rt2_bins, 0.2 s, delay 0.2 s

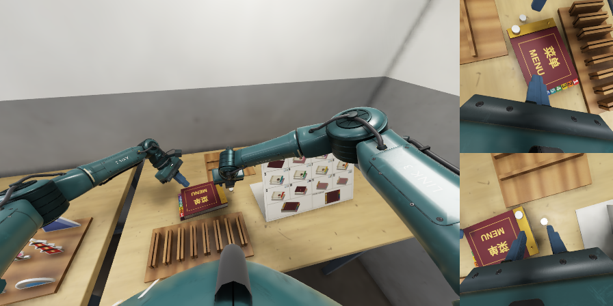R 528 20 90, 38 5 -93, 21 -98 3, 42. L 529 197 76, -13 -55 -82, -98 22 0, 0. Base. Head 1 40. Camera 114 2 602, 76 1 -64, 2 -100 0

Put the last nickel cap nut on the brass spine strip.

0 132 127 122 129 130 123 157 128 128 128 128 128 128 255 128 128 128 128 128
